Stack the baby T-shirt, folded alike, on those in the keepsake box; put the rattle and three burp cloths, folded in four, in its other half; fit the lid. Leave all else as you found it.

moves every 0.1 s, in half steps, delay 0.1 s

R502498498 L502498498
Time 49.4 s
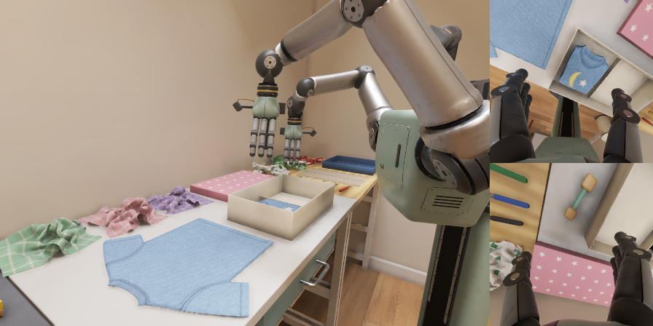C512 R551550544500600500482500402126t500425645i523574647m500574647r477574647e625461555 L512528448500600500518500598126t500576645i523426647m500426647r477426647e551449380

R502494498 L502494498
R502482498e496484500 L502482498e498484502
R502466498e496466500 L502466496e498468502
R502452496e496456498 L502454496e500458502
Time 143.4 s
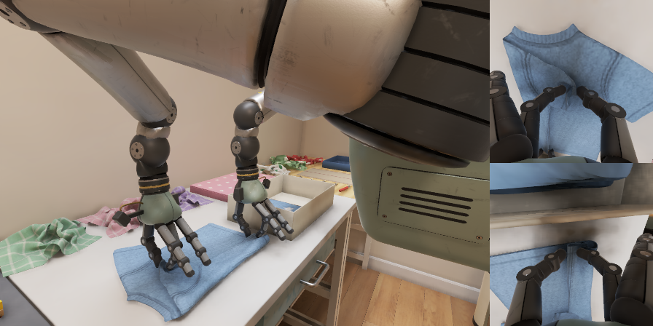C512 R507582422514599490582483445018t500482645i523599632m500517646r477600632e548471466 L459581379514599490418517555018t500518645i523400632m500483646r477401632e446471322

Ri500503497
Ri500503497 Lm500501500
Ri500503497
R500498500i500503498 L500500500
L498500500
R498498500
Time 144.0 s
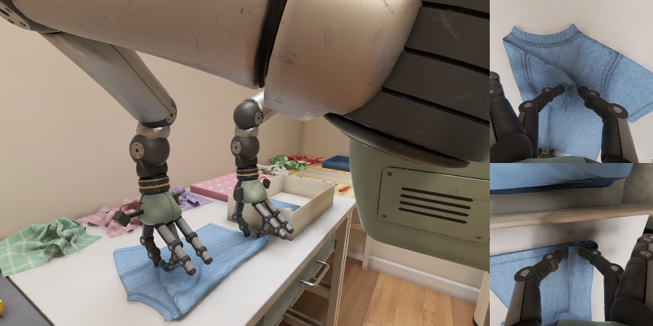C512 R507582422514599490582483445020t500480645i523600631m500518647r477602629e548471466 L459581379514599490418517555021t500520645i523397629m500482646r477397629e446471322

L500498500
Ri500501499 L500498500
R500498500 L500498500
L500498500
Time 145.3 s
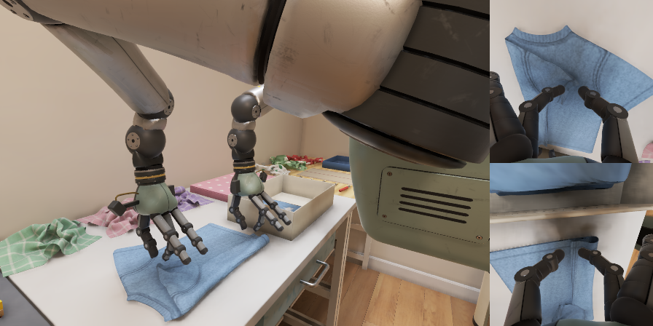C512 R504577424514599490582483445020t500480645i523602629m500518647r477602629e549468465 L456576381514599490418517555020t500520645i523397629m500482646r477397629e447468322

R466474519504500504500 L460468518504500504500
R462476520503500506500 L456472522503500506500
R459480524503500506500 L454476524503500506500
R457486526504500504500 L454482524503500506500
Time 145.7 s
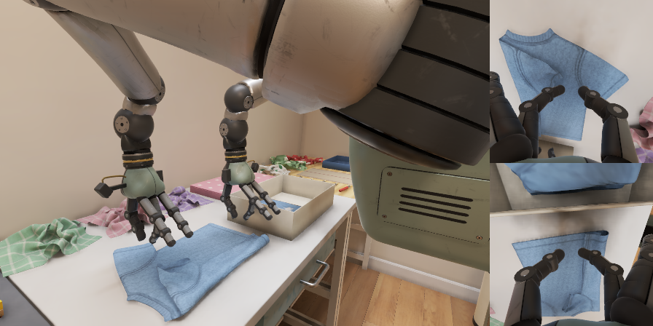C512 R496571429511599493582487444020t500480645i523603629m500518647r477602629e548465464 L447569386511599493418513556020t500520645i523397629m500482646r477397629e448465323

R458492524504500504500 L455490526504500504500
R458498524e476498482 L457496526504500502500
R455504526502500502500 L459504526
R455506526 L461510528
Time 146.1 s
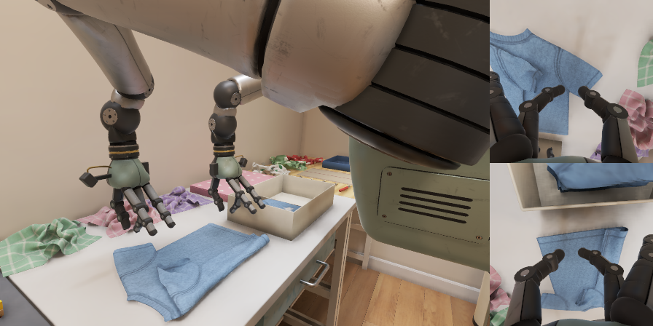C512 R487569435508599494582490444020t500480645i523603629m500518647r477602629e544464461 L436567392508600495418510556020t500520645i523397629m500482646r477397629e450465328

R460510522 L467514529
R466512519 L472516523
R477510514 L480512516
R483506508 L489510509
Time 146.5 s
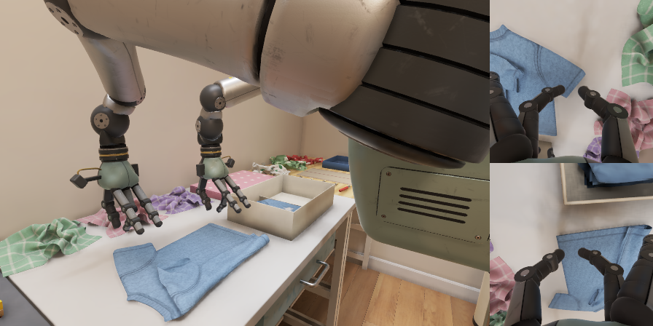C512 R477572440508600495582490444020t500480645i523603629m500518647r477602629e538467457 L428570398508600495418510556020t500520645i523397629m500482646r477397629e453470337

L496504504
hold
R502498498
L502498498
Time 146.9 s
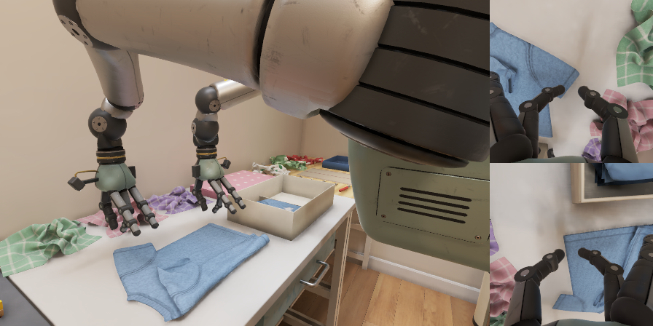C512 R475573441508600495582490444020t500480645i523603629m500518647r477602629e536468456 L426571399508600495418509556020t500520645i523397629m500482646r477397629e454472339

hold
R500502498 L500504498
R500508498 L500510500
R500514500 L500516500
R500520500 L500522500
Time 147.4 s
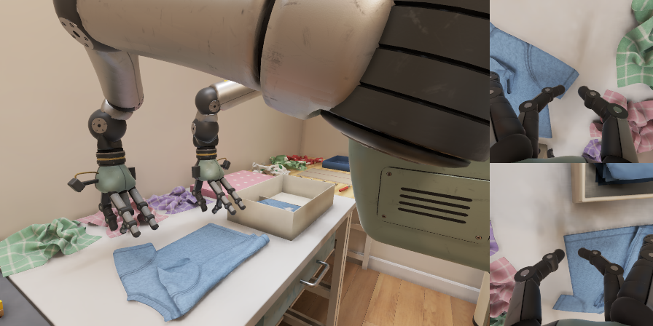C512 R475574441508600495582491444020t500480645i523603629m500518647r477602629e536468456 L426573400508600495418509556020t500520645i523397629m500482646r477397629e454472340

R500524500 L498528500
R500526500 L498530500
R500524500 L498528500
R500522500 L500524500
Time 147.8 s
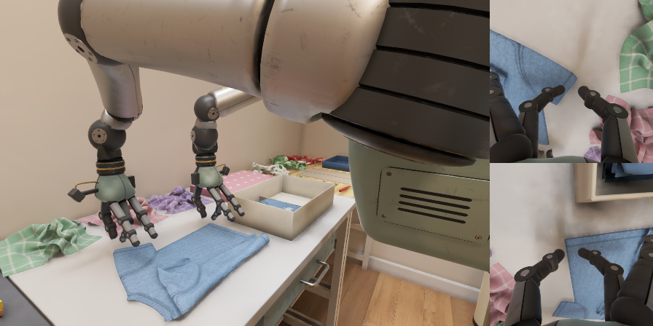C512 R474579442508600495582490444020t500480645i523603629m500518647r477602629e535472456 L426579400508600495418509556020t500520645i523397629m500482646r477397629e454477341

R500516500 L500518500
R500510498 L502510498
L502502498
L502500498
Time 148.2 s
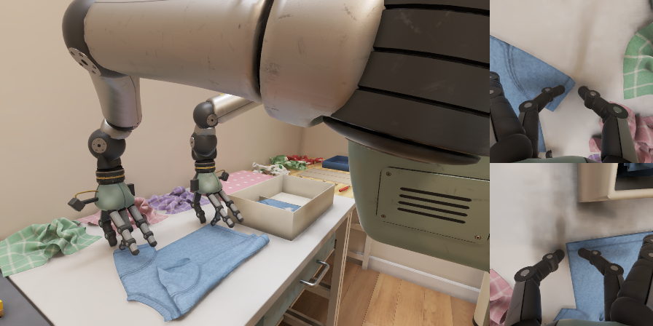C512 R474583442508600495582490444020t500480645i523603629m500518647r477602629e534475456 L425583400508600495418509556020t500520645i523397629m500482646r477397629e454480342

hold
R502498500
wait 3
L502498496
hold
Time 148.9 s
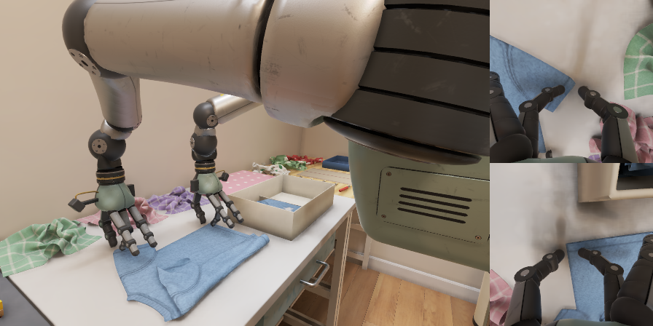C512 R474583442508600495582491444020t500480645i523603629m500518647r477602629e534475456 L425583400508600495418509556020t500520645i523397629m500482646r477397629e454480342

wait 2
R502500498
R502502498 L504502498
R502502498 L504504498
R502504498 L502504498
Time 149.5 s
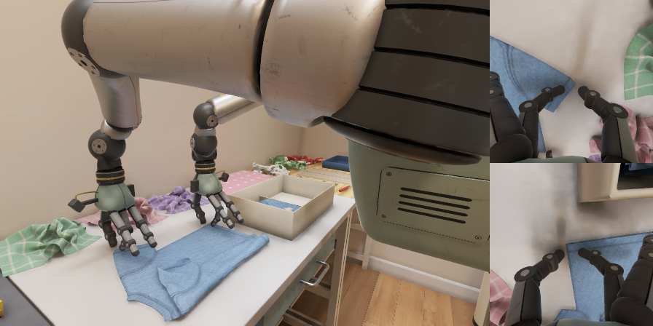C512 R474584442508600495582491444020t500480645i523603629m500518647r477602629e534475456 L425584400508600495418509556020t500520645i523397629m500482646r477397629e454480342

L502504498
L502506496
L502506496
Rt500499501
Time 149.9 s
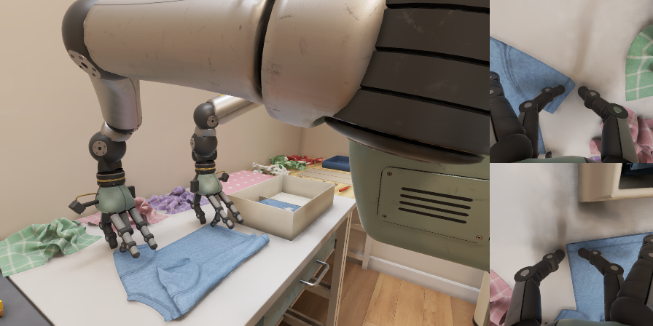C512 R474584442507600495582491444020t500481644i523603629m500518647r477602629e534475456 L425584400507600496418509556020t500519645i523397629m500482646r477397629e454481342

R502504498
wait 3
R504504496t500502501m500496500 Lt500498500m500503500
R507504495t500504501m500495500 L507504495t500496500m500504500
R509504495t500504500m500495500 L509504493m500504500
R511504493t500505500m500495500 L509504493m500504500
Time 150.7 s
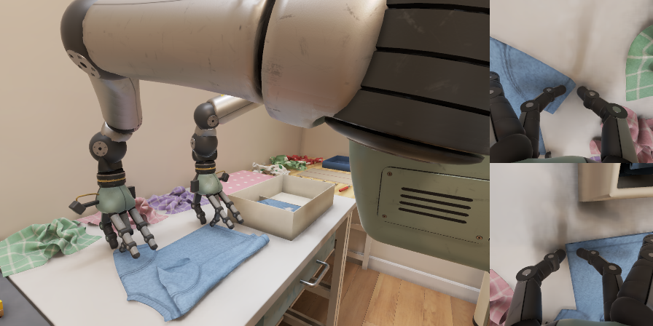C512 R474584442507600495582491444014t500483645i523603629m500515647r477602629e534475456 L425585400507600496418508556015t500517644i523397629m500485646r477397629e453480342

Rt500505500m500495500 L509504493t500497501m500504501
R509502495t500505500m500495500 L509504493t500497501m500504501
R509502495t500504500m500494500 L509504491t500497501m500505500
R509502495t500504500m500494500 Lt500496500m500506499
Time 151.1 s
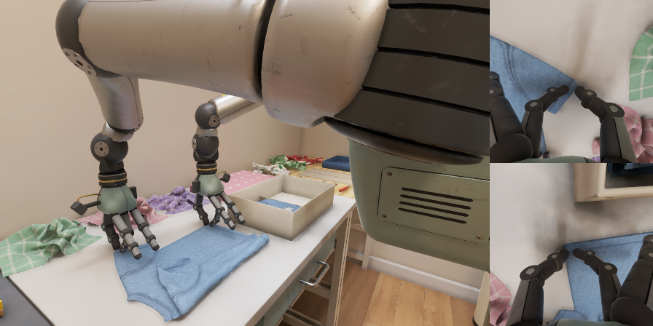C512 R475584441507600495582491444003t500488645i523603629m500509647r477602629e534475457 L427585399507600496418508556007t500514645i523397629m500489647r477397629e453480341

Rt500504500m500495500 L507504493t500495500m500506500
R504504498t500504500m500494500 Lm500505500
R504504498t500505500 Lt500496500m500505500
Rt500503500m500498499 Lt500496500m500505500
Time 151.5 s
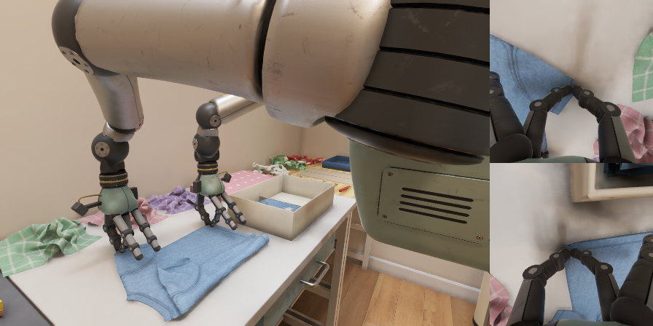C512 R476584441508600495582491444000t500490645i523603629m500505648r477602629e535475457 L427585399507600496418509556000t500510645i523397629m500495647r477397629e452480340

Rt500507497i500498501m500489495r500499501 Lt500495500
Rt500513494i500494505m500480490r500496503 Lt500495500
Rt500517491i500494505m500474485r500493506 Lt500494500
Rt500515492i500494505r500494505 Lt500497499m500505498
R502502498i500494505m500477487r500494505 Lt500491496i500503502m500514494r500501501
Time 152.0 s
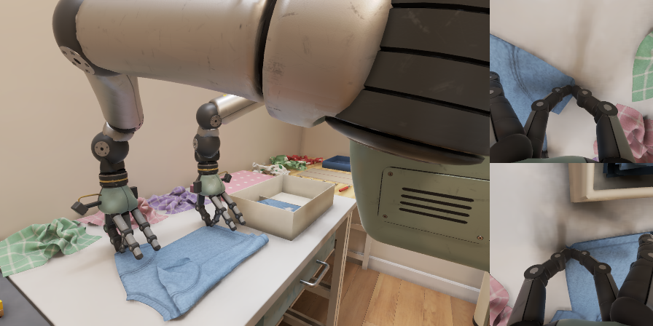C512 R476584441508600495582491444000t500492645i523598633m500502647r477599633e535475457 L427584399508600495418509556000t500508646i523397629m500495648r477397629e452480340

Ri500493505r500494505 Lt500486493i500506505m500523488r500504504
Ri500493504r500494504 L502504496t500483491i500506505m500527484r500507506
R502500498i500493504 L502502496i500506505r500507506
R502496498i500493504r500496502 L500496498i500506505r500507505e498512500
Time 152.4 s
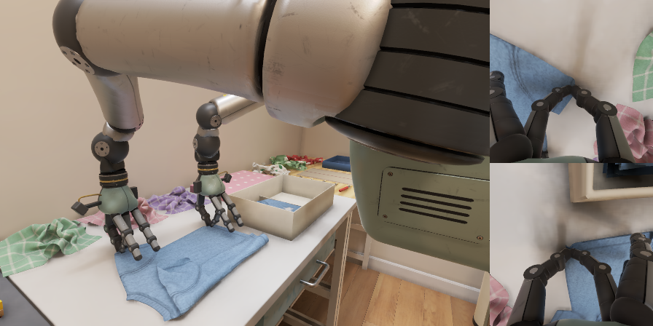C512 R476584440508600495582491444000t500492645i523590639m500503647r477591639e535475457 L428584399508600495418509556000t500507646i523402633m500496648r477401632e452480340

R502492498i500493504r500495503 L500490496i500507505r500507505e498512500
R502488498i500493504r500495503 L503486494i500507504r500506504
R502486498i500494503r500495503 L502482496i500507504r500507504
R502488496 L504482496i500507504
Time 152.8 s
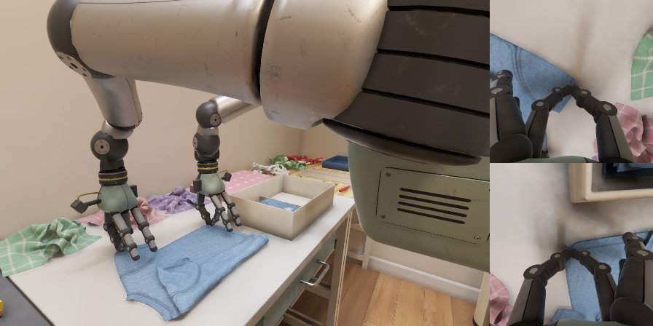C512 R476582441508600495582491444000t500492645i523581644m500503647r477585642e535473457 L427582398508600495418509556000t500507645i523411639m500496648r477410639e452479339

R502490496 L507482495i500507504r500505503
R504492496 L507482495i500507504r500506503
R506492497 L507482495i500506503
R506492497r500499500 L509484493t500499500i500503501m500502499r500503501
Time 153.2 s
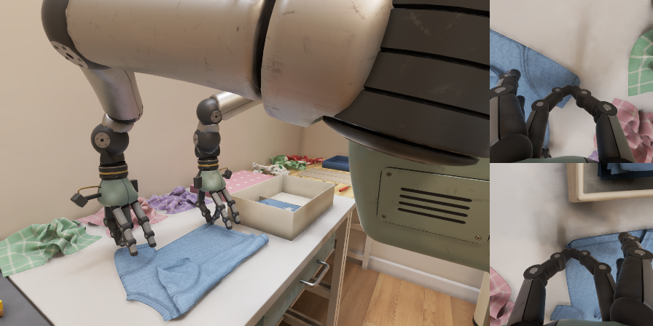C512 R476580440508600495582491444000t500492645i523578645m500503647r477583643e536473457 L428579398508600495418509556000t500507645i523418643m500496648r477416643e451478337

R504492496 L509486493i500491495m500500499r500492496
R504494498r500499500 L509490495t500499499i500484491r500486492
R504496498r500497501 L507492495t500498499i500483489r500485490
Rr500497501 Lt500497499i500488491m500505498r500489492
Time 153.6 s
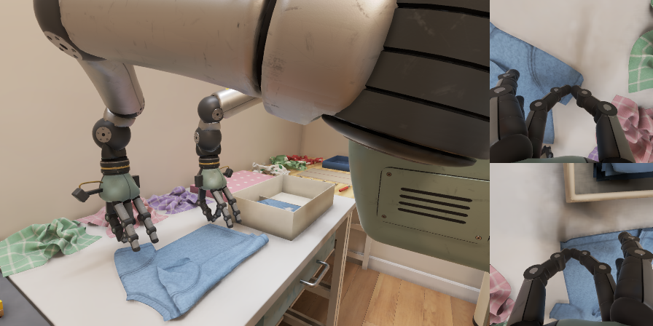C512 R477579440508600495582491444000t500492645i523578645m500503647r477581644e537472458 L430576397508600495418509556000t500508646i523413640m500493648r477412640e451475336

Rt500510496m500486492 Lt500497499r500493494
Ri500503498r500502499
Rt500511495i500505498m500485491r500504498 Li500498499m500505498r500498498
Rt500509496i500498501m500487493r500498501
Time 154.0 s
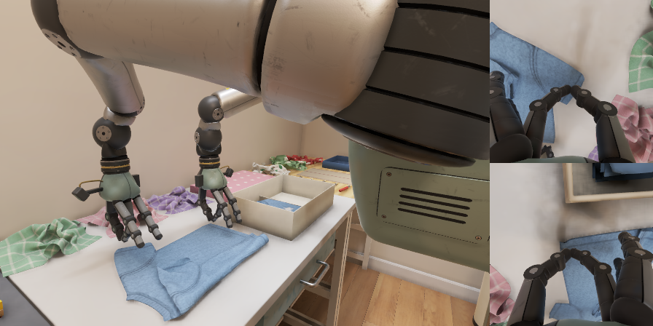C512 R477579440508600495582491444000t500492645i523579645m500504647r477579645e537472458 L430576397508600495418509556000t500507646i523401632m500493648r477402634e451475335

Rt500503498i500494503m500495497r500494503
Ri500500499m500496498r500501500
Rt500502498i500507496r500507496 Li500499499
Ri500510495r500510495
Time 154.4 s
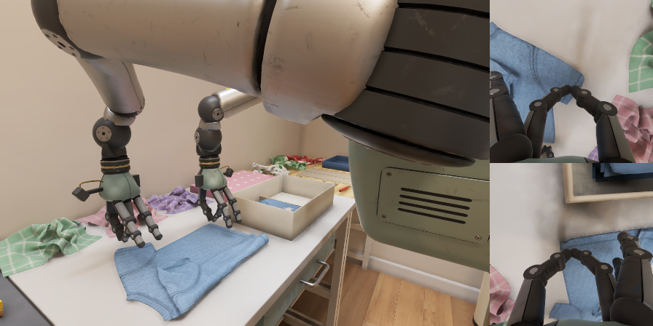C512 R477579440508600495582491444000t500492645i523577645m500505647r477577645e537472458 L430576397508600495418509556000t500507646i523400631m500493648r477402633e451475335

Ri500509496r500509495
Ri500506497m500496498 Li500501500
Ri500503498r500504498 Li500501500
Lt500498499
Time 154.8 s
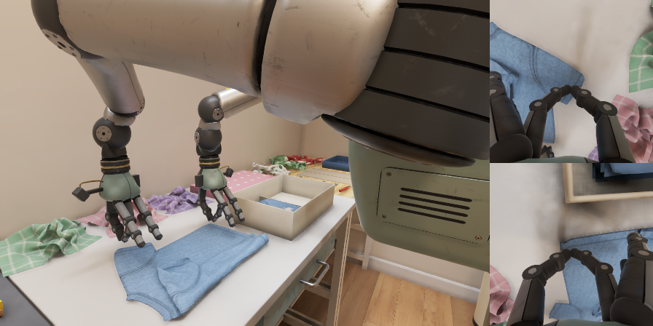C512 R477579440508600495582491444000t500491644i523589640m500505647r477588640e537472458 L430576397508600495418509556000t500507646i523399631m500493648r477402633e451475335

Ri500501499m500496498r500501499 Li500499500m500504498
Rr500501499
Rr500501499 Lm500505498
Rt500502499
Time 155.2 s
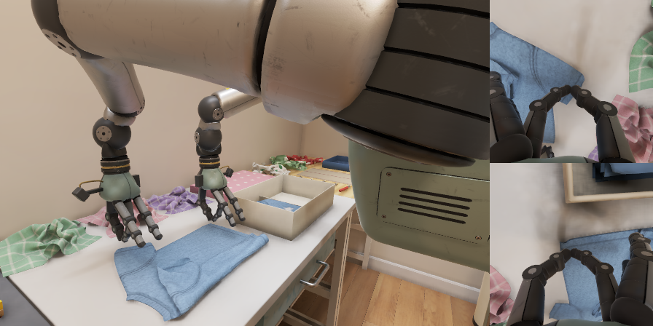C512 R477579440508600495582491444000t500491644i523590639m500505647r477590639e537472458 L430576397508600495418509556000t500507646i523398630m500493648r477402633e451475335

Lt500497498r500498498
hold
Lm500505497
Li500501501m500506497r500498498
Li500502502m500507497r500498499
Ri500501500m500497498 Lr500499499
R502498498500502500500t500498499i500503498m500501499r500502499 Lt500501499i500501501m500502498r500497498
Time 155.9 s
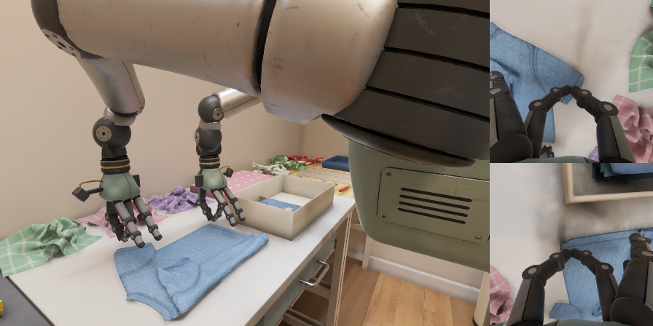C512 R477579440508600495582491444000t500491644i523590638m500505647r477591638e537472458 L430576397508600495418509556000t500507645i523400632m500493647r477403634e451475335

R502498498500506500500t500491500i500508494m500510500r500507495 L504498498500498500500t500509500i500498498m500492499r500496497
R500498496502510502500t500486501i500510492m500516501r500510492 L504498498500494502500t500515500i500497497m500486500r500496496
R500498496502514502500t500487501i500509493m500515501r500509493 L504500498502494502500t500514500i500497497m500486500r500497497
R501498494502518502500 L504500498502494502500i500496496
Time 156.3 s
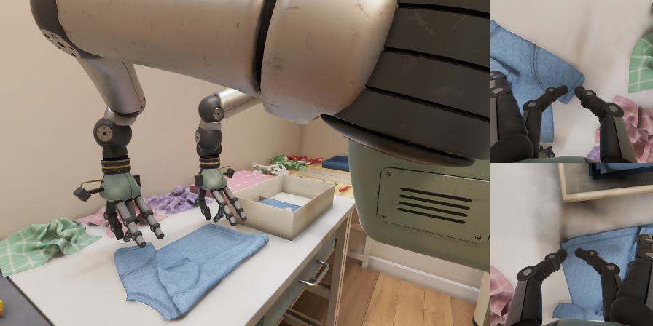C512 R477579439507600495579491439017t500482645i523599632m500516647r477599632e537472458 L430576397507600495416508554014t500516645i523401632m500485647r477399631e451475335

R501498494502520502500t500496500m500503500 L502498498500492502500i500497498m500496500
R501498494502522500500t500499500 L502498498500490502500t500502500m500499500
R500500496502524500500 L504500498502492502500i500497497
R499498494502522502500t500501500 L502500498502492502500t500499500m500501500
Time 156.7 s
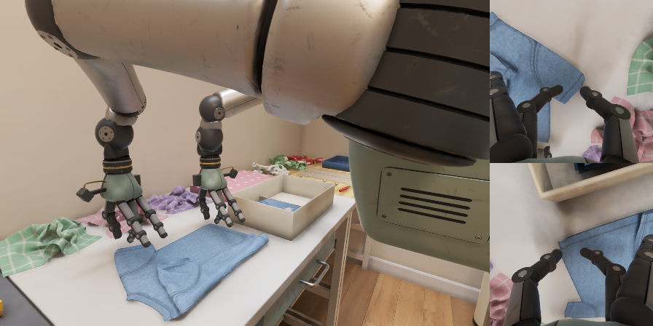C512 R477579439506600495568493427028t500476645i523603629m500522647r477603629e538473459 L430576397506600496413507548027t500523645i523399631m500479647r477398629e450475334

R501498494500522502500 L502500498500492500500
R502498496500522502500m500499499 L504500498500492500500
R502498498502522502500t500501500 L504500500502492502500
R500498496502522502500m500499500 L504500498502490502500
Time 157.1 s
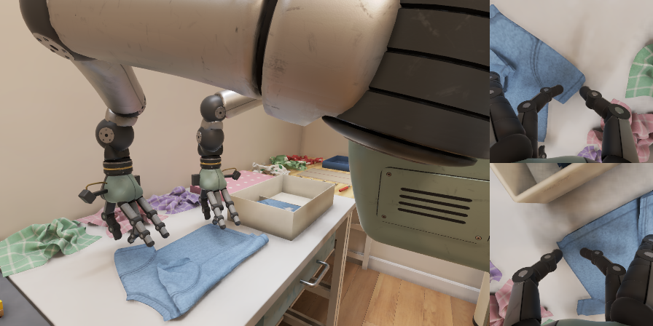C512 R477579438504600495555494417026t500477645i523603629m500521646r477603629e539475460 L431577397506600497410506543025t500522645i523398629m500480647r477398629e449476333

R500498496502522502500 L502502496500490502500
R500498496502522500500 L502504496500492502500
R500498498502522500500 L502504498502492502500
R502500498502522502500 L502504498502492502500
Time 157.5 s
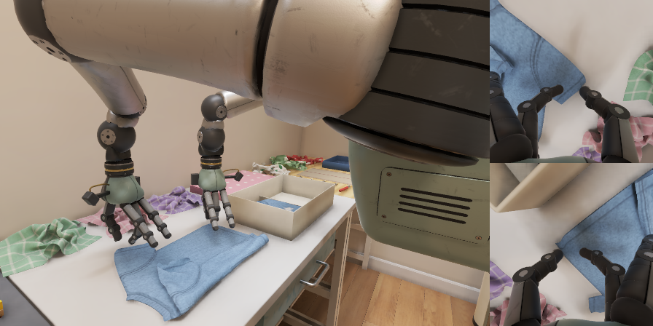C512 R476579437502600496540495408025t500478645i523603629m500521647r477603629e539476461 L431577397504600498407504537025t500522645i523398629m500480647r477398629e449477332

R502500498502522502500e502502502 L502504498500492502500
R502508498 L502514500
R502516498500504500500 L502524500
R502520498 L500526498
